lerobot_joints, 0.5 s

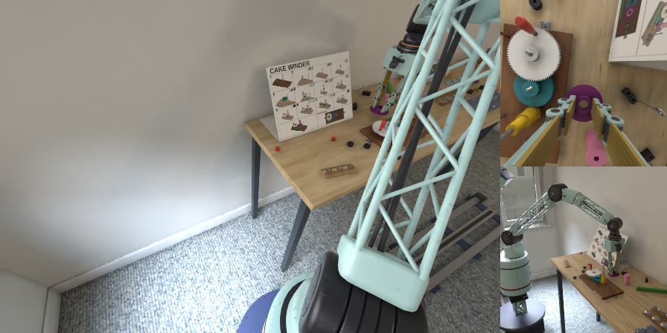R joints 56 49 71 0 60 -145, 566 -786 75, 0 -1 -100, 100 -1 0, 34. Torso joints 29. Base. Camera 51 174 608, 61 -31 -73, -46 -89 0
{"j1.pos": 55.6, "j2.pos": 48.6, "j3.pos": 70.6, "j4.pos": -0.2, "j5.pos": 60.5, "j6.pos": -144.7, "grip.pos": 19, "t1.pos": 29.0, "forward.pos": 0.0, "left.pos": 0.0, "turn_left.pos": 0.0}

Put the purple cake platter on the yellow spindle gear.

{"j1.pos": 56.9, "j2.pos": 44.5, "j3.pos": 64.9, "j4.pos": -0.2, "j5.pos": 70.5, "j6.pos": -146.1, "grip.pos": 14, "t1.pos": 29.1, "forward.pos": 0.0, "left.pos": 0.1, "turn_left.pos": 0.0}
